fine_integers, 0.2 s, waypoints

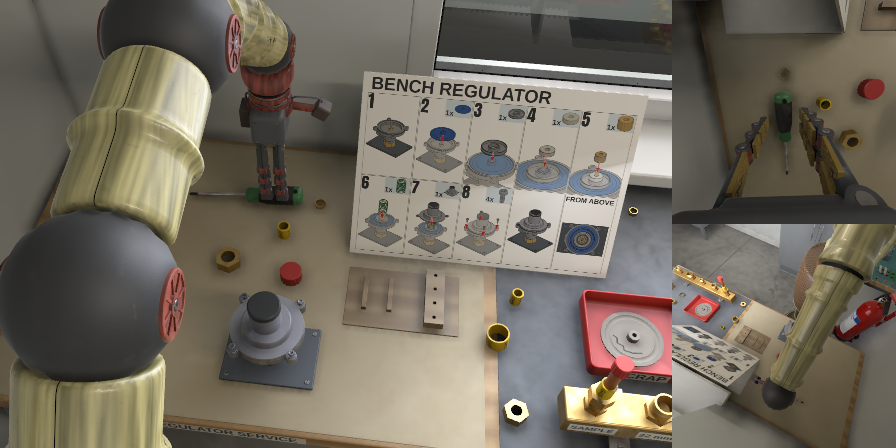R 746 -30 65, 0 0 -100, -100 1 0, 50. Camera -37 -179 950, 61 4 -79, 7 -100 1
74576,-2976,6522,-22011,22331,2,5026

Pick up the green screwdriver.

74583,-2979,6527,-22005,22333,-10,5026
